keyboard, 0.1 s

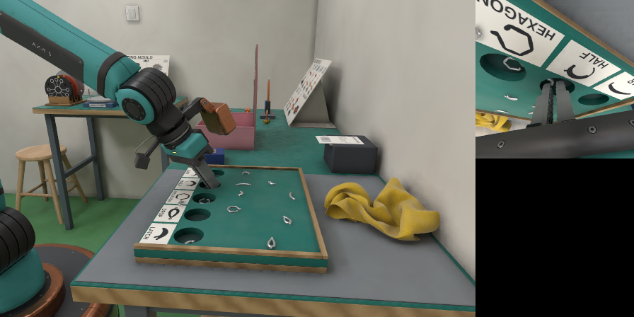R -55 272 648, 50 85 19, -60 18 78, 7. Camera 303, 0 32 95, 100 -1 0

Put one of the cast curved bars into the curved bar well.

> r5
